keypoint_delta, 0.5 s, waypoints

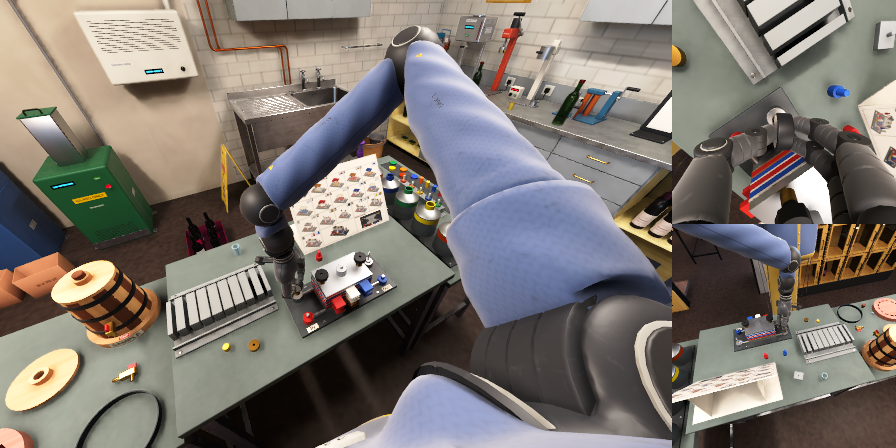R -134 668 457, 2 98 19, 11 -19 98, 14, tips 0 -19 176, 15 18 177, -15 17 177. Base. Camera 775, 0 67 74, 100 0 0

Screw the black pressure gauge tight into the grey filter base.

R487494506516497509533502473t500528486i500479491m500480492 B500500500
